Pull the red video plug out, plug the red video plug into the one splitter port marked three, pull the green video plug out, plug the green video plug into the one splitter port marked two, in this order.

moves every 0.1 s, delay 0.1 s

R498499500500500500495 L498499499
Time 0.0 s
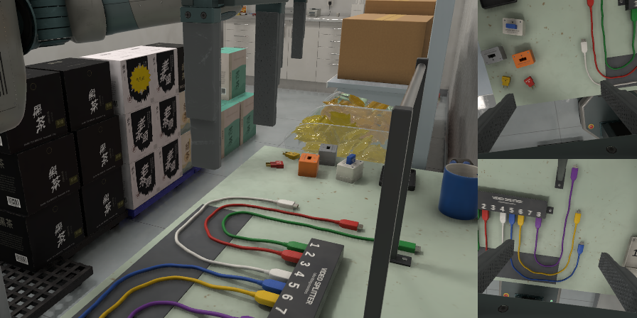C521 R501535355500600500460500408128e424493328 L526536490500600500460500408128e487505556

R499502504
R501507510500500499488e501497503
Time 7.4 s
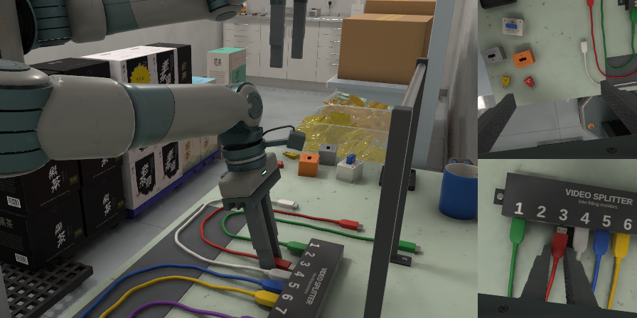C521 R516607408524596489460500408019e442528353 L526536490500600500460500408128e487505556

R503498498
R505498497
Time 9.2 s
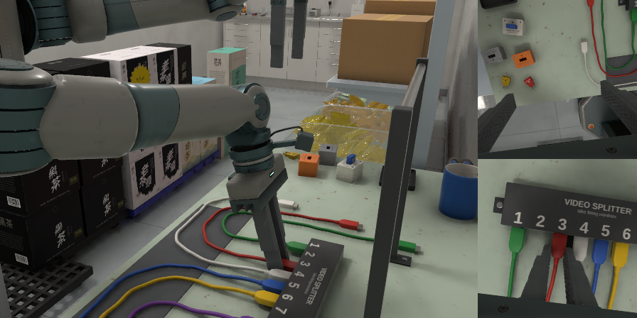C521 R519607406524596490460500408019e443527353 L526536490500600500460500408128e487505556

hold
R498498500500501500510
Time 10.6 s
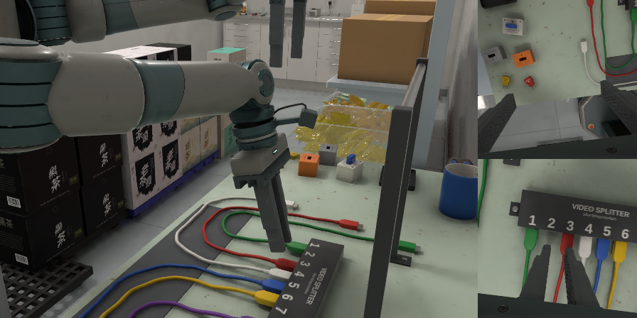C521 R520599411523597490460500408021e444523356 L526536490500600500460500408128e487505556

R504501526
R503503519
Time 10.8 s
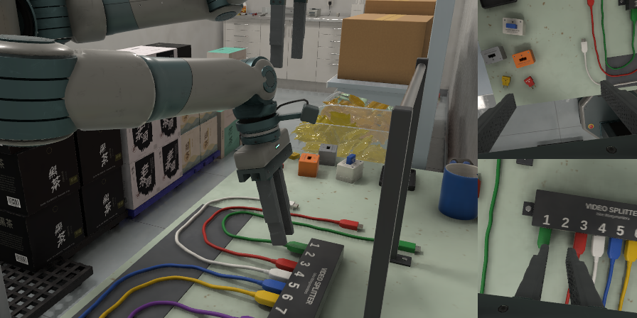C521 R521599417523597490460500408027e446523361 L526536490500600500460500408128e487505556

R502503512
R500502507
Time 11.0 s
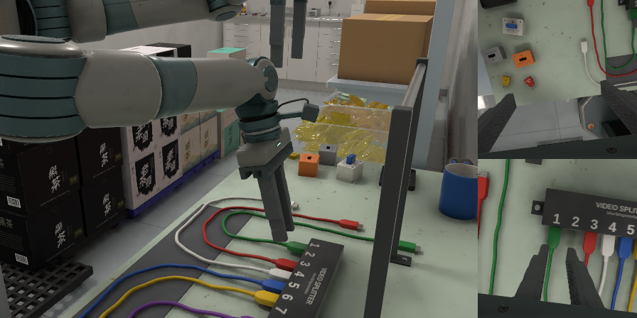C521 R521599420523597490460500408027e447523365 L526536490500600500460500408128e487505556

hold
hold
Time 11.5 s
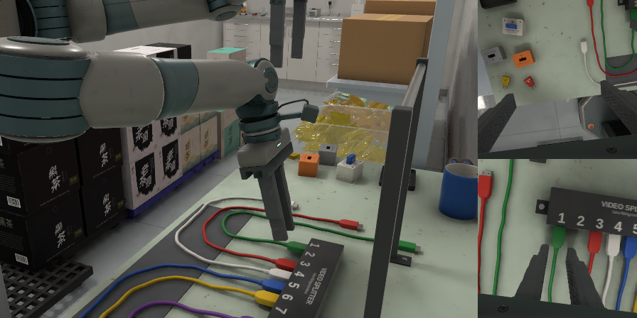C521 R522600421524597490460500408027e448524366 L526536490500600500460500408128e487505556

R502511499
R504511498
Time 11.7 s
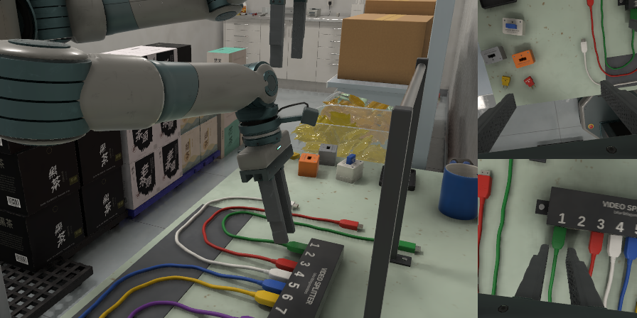C521 R522602421524597489460500408027e448525366 L526536490500600500460500408128e487505556

R504511498
R503509497
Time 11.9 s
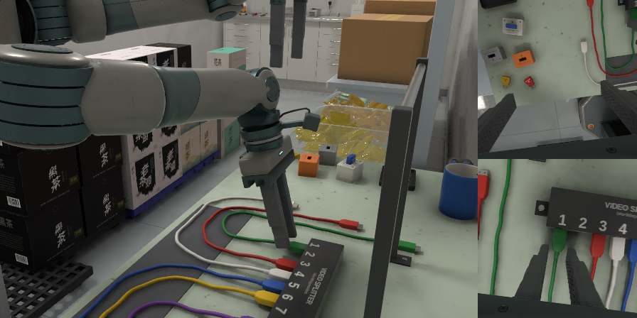C521 R523604421524597490460500408027e448526367 L526536490500600500460500408128e487505556

R502507498
R501504498
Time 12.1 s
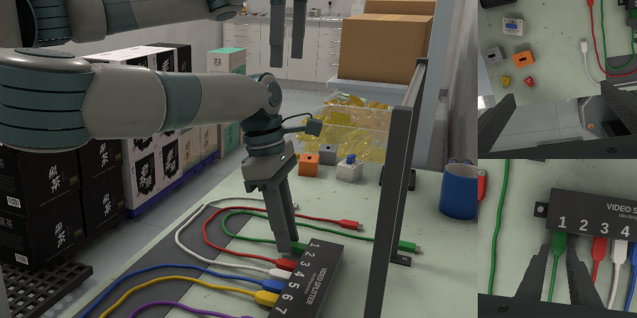C521 R524606420524597489460500408027e448527368 L526536490500600500460500408128e487505556

hold
hold
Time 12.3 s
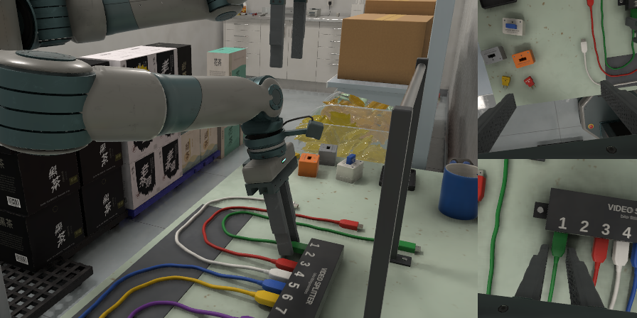C521 R524607420524597490460500408027e448528368 L526536490500600500460500408128e487505556

hold
R499499499500500500473
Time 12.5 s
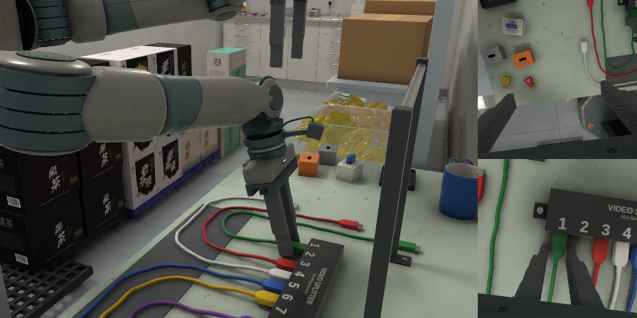C521 R524607420524597490460500408027e448528368 L526536490500600500460500408128e487505556

hold
hold
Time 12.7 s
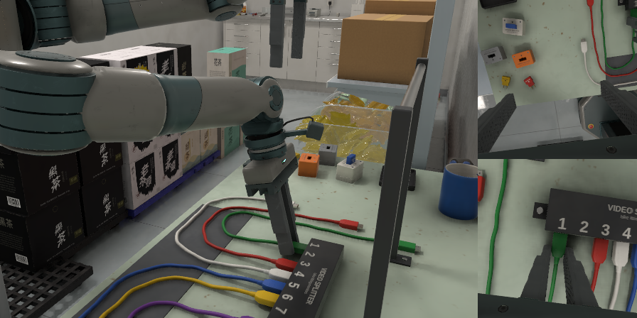C521 R524607420524597490460500408019e448528368 L526536490500600500460500408128e487505556

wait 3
R496499501
R493499503
R489499504
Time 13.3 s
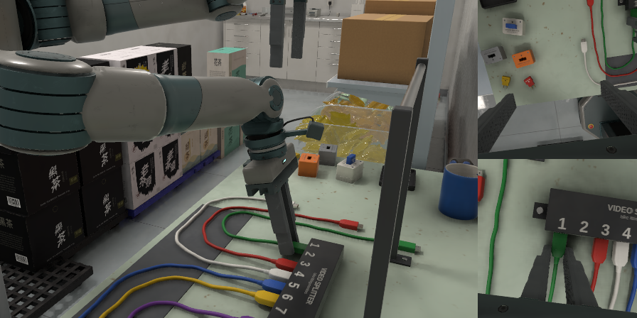C521 R524607420524597490460500408019e448528368 L526536490500600500460500408128e487505556

R486499505
R484499506
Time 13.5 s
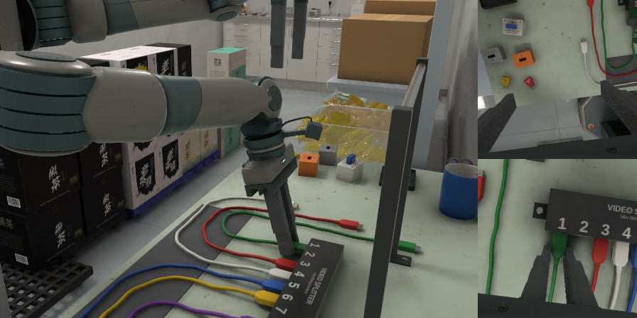C521 R524607420525596489460500408019e447528367 L527536490500600500460500408128e487505556

R484498506
R488498500
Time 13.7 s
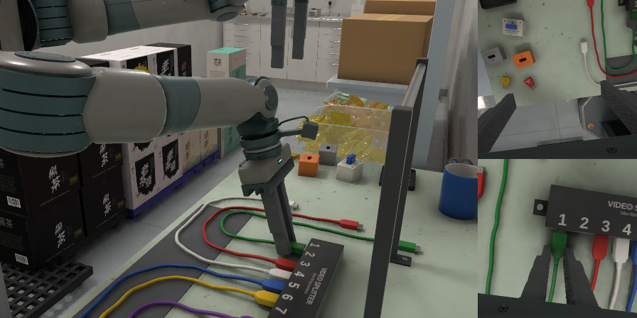C521 R522607421525596489460500408019e447528366 L526536490500600500460500408128e487505556

R492499494
R494500487
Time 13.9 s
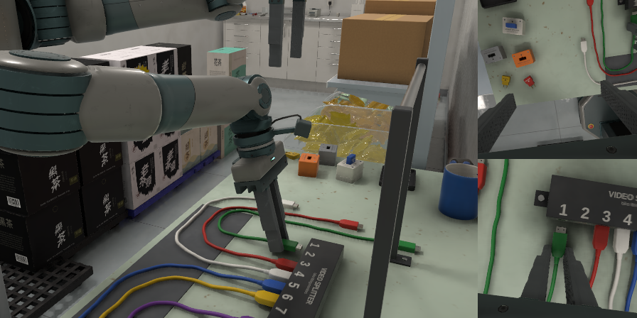C521 R519606422524596489460500408019e447528366 L525536490500600500460500408128e487505556

R494500484
R495499484
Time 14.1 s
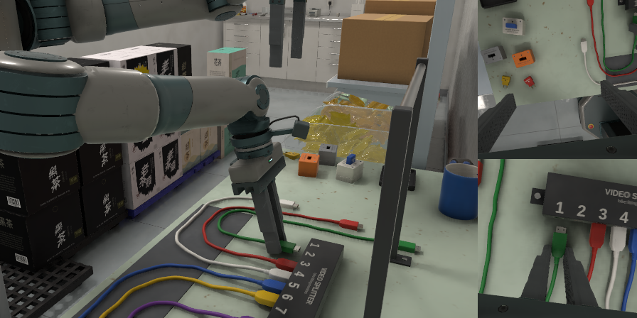C521 R519607420524597489460500408019e446527364 L526536490500600500460500408128e487505556

R497499487
R499499491
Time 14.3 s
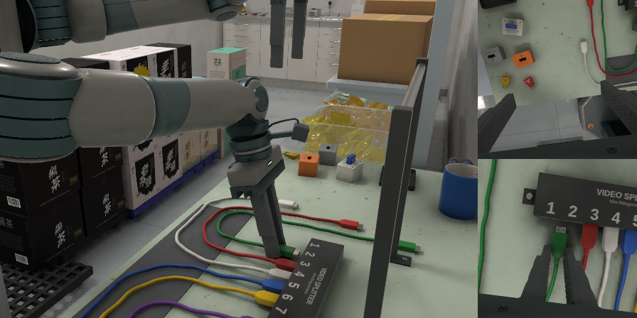C521 R518607417524597490460500408019e446527361 L526536490500600500460500408128e487505556

R500499495
R500499497
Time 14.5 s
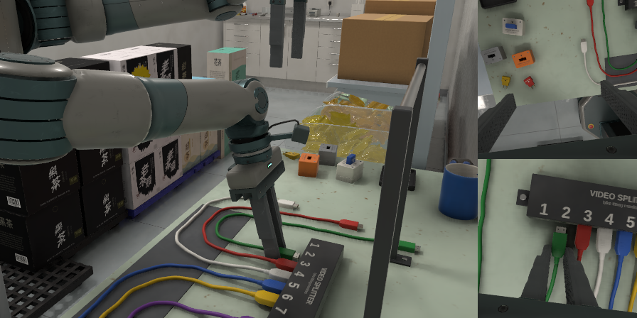C521 R518607415524597490460500408019e445527360 L526536490500600500460500408128e487505556

hold
hold
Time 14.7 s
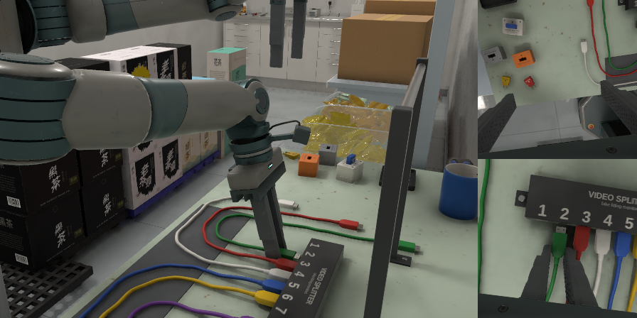C521 R518607415524597490460500408019e445527360 L526536490500600500460500408128e487505556

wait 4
R499498499
R500498498
R501498497
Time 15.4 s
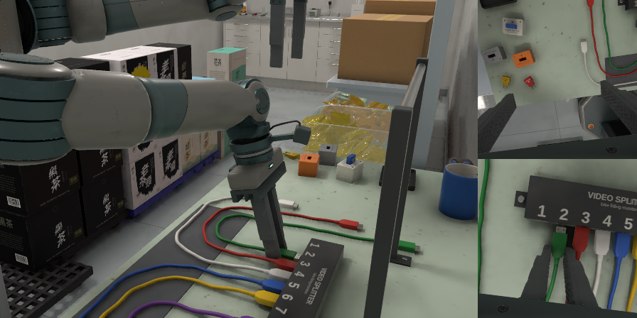C521 R518607415524597490460500408019e445527360 L526536490500600500460500408128e487505556

R503499497
R504499497
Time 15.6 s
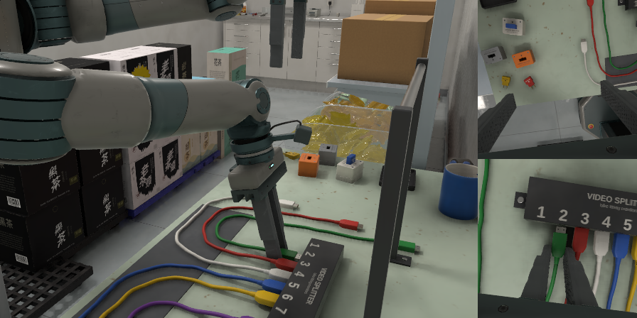C521 R519607414524597490460500408019e445527360 L526536490500600500460500408128e487505556

R506499496
R507499495
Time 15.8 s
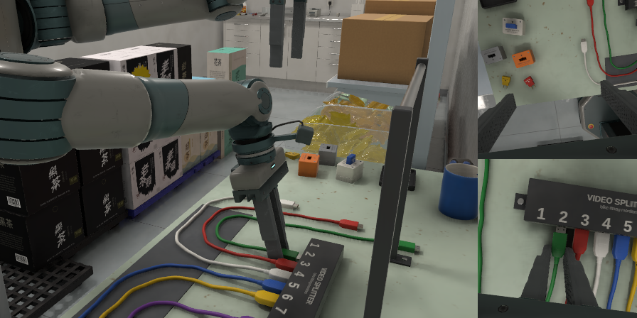C521 R519607414523597490460500408019e445527360 L526536490500600500460500408128e487505556

R510499494
R512499493
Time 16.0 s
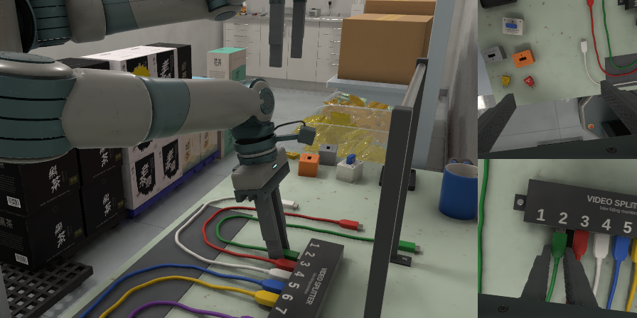C521 R520606414523597490460500409019e445527361 L526536490500600500460500408128e487505556

R512499493
hold
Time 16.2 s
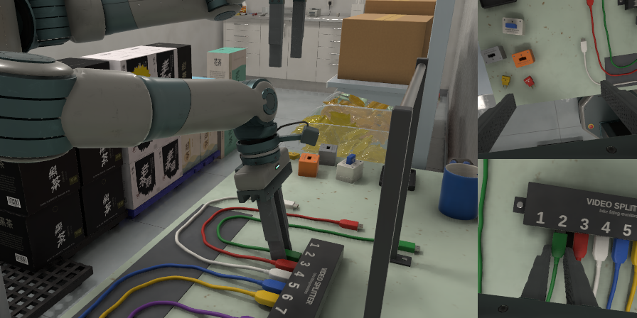C521 R521606414522597490460500408019e446527361 L526536490500600500460500408128e487505556

R507499495
R504499496
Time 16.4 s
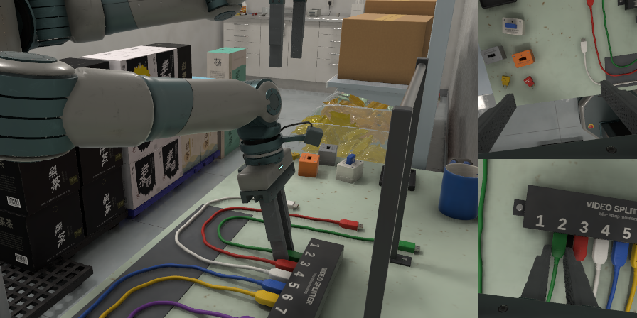C521 R521606413522597490460500408019e446528362 L526536490500600500460500408128e487505556

R501499498
R499499499
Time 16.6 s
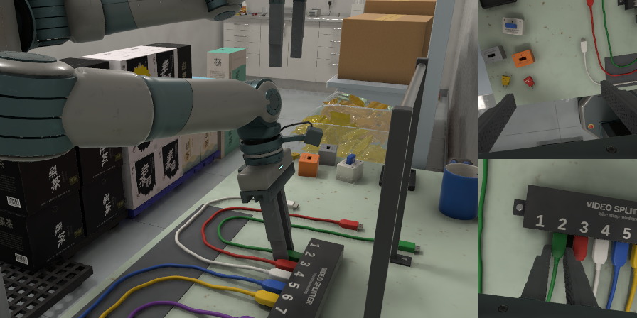C521 R521607413522597490460500408019e446528362 L526536490500600500460500408128e487505556

R497499500
hold
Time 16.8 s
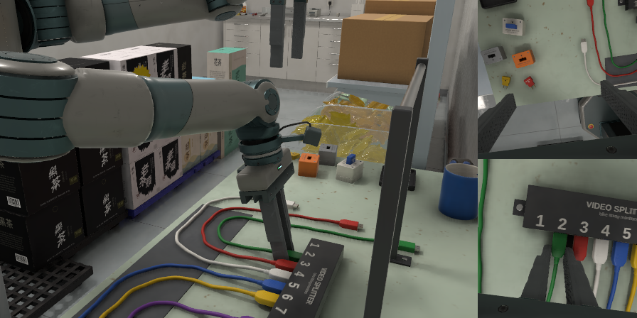C521 R521607413523597490460500408019e446527361 L526536490500600500460500408128e487505556

hold
hold
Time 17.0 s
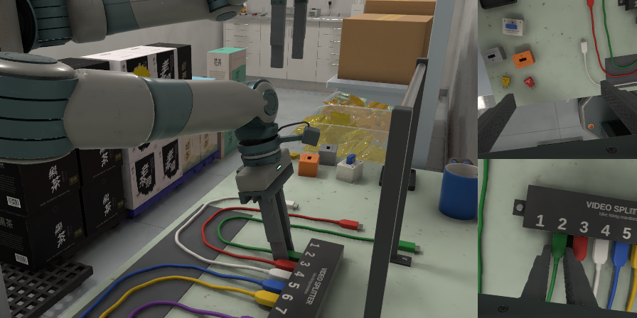C521 R521607413524597490460500408019e446527360 L526536490500600500460500408128e487505556

hold
hold
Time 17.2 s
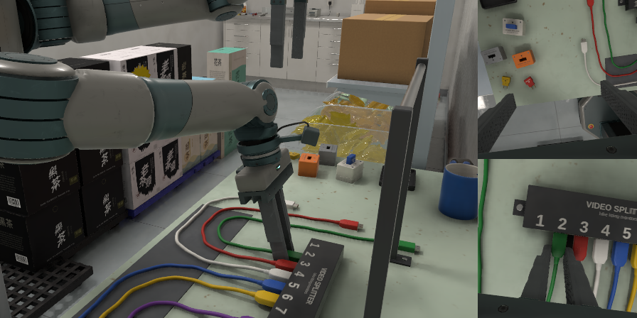C521 R521607413524597490460500408019e446527360 L526536490500600500460500408128e487505556

R498498500500501499510
R499498500
R499498498
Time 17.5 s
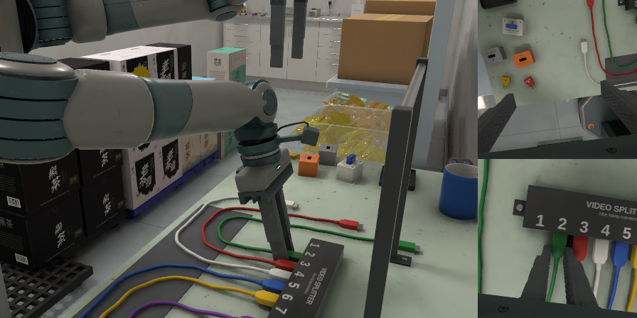C521 R521607414524597490460501408024e445527360 L526536490500600500460500408128e487505556

R499497497
R498494497
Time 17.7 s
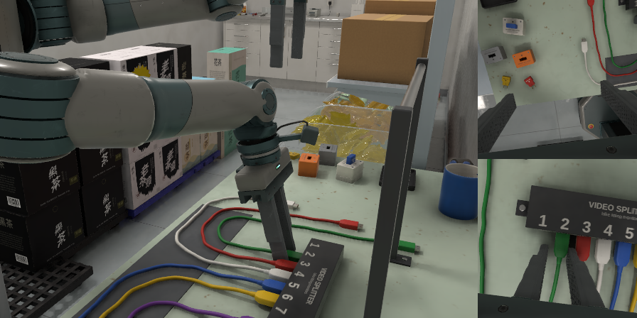C521 R522607414525596490460501408028e445527361 L526536491500600500460500408128e487505556

R498490497499500500493
R498485497 L498499500
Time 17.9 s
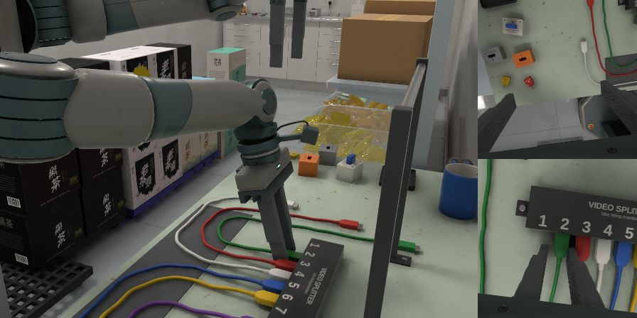C521 R522606414525596490460501408027e445527361 L526536490500600500460500408128e487505556

R498479497
R497471500
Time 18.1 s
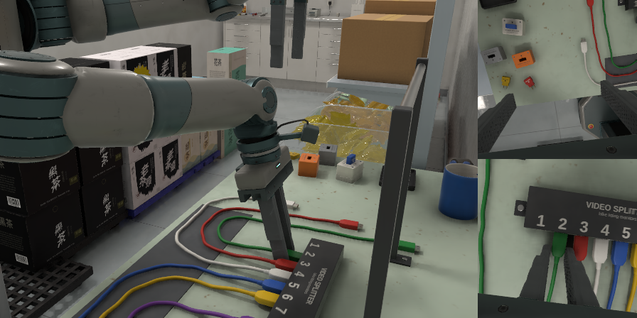C521 R521605413524597490460501408020e445526360 L526536490500600500460500408128e487505556

R494464501 L498498500
R487462505
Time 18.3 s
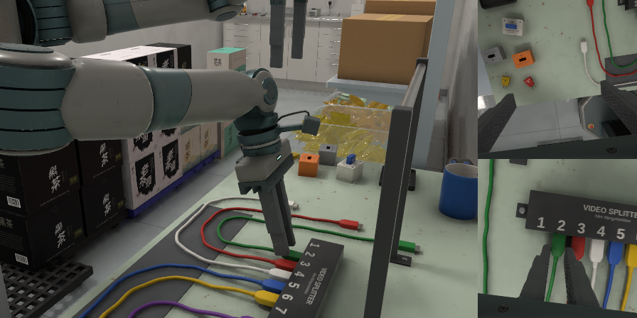C521 R521601413524596490460501408021e445524360 L526536490500600500460500408128e487505556

R481458508500500501540
R476460510500500501540
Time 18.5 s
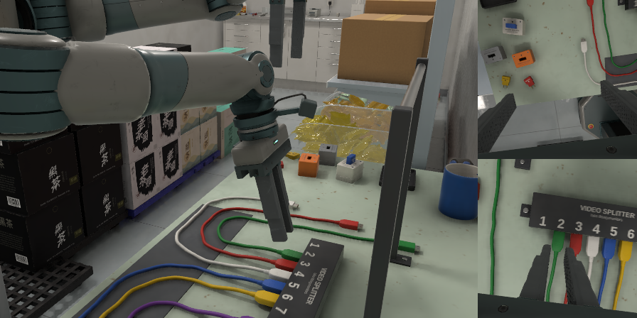C521 R520594414525596489460500408021e445520359 L526536490500600500460500408128e487505556

R476465510500500500540e498484495
R478475509500500500519
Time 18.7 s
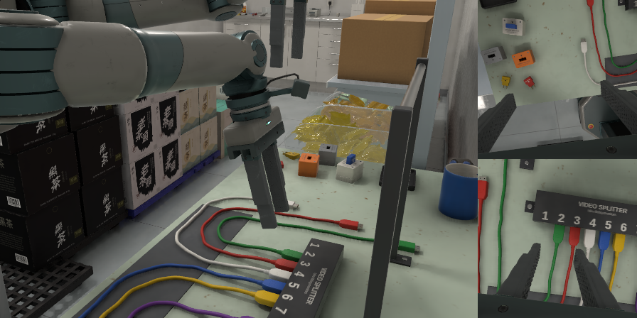C521 R516587416525596490460500408061e445515357 L526536490500600500460500408128e487505556

R484483506
R490490503
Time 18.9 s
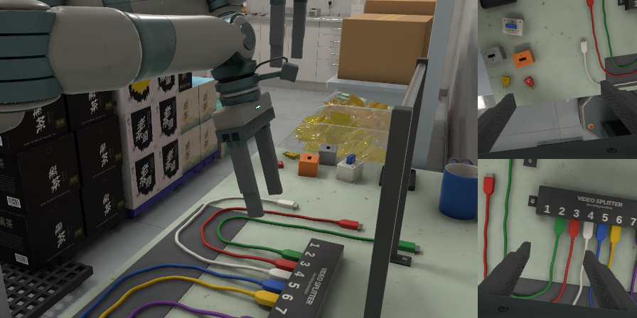C521 R512582417525596489460500408080e444513356 L526536490500600500460500408128e487505556

hold
hold
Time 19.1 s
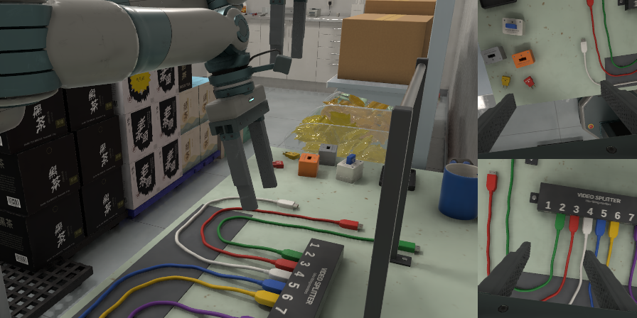C521 R510580418525596490460500408080e444512356 L526536490500600500460500408128e487505556

L498499500
hold
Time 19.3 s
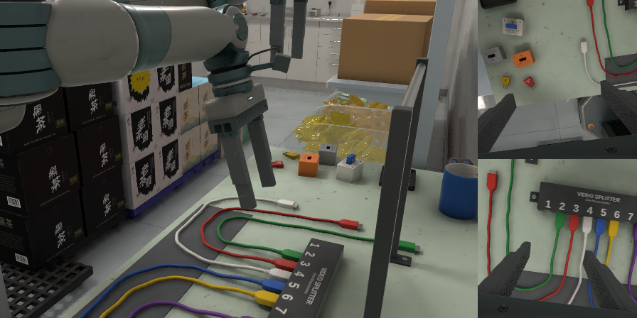C521 R510580418525596489460500408080e444512356 L526536490500600500460500408128e487505556

hold
hold
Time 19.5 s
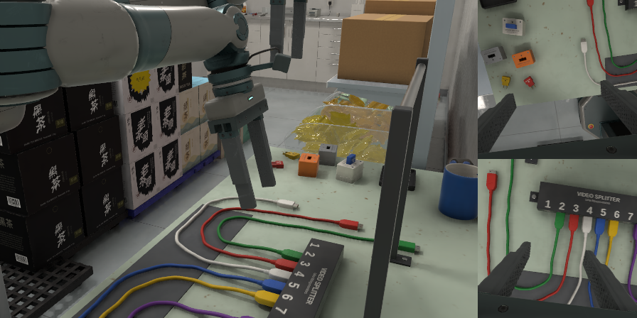C521 R510580418524596489460500408080e444512356 L526536490500600500460500408128e487505556

hold
hold
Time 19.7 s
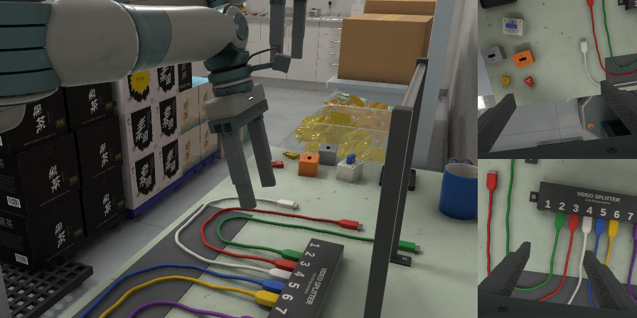C521 R510580418524596489460500408080e444512356 L526536490500600500460500408128e487505556

hold
hold
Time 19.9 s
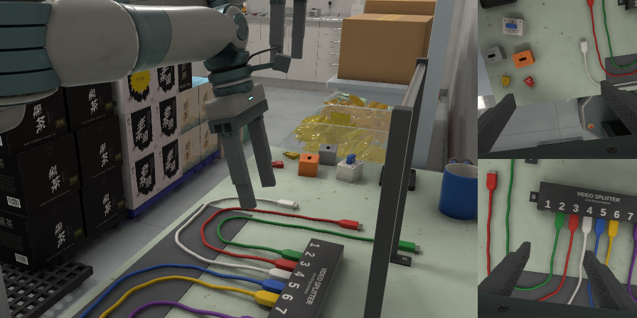C521 R510580418524596489460500408080e444512356 L526536490500600500460500408128e487505556

done
